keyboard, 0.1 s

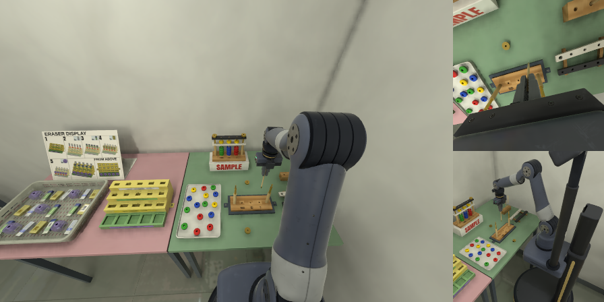R 189 565 494, 0 100 1, 100 0 3, 5. Base. Camera 739, 0 65 76, 100 0 0

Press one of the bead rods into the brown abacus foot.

> a19 f1 s13 x5
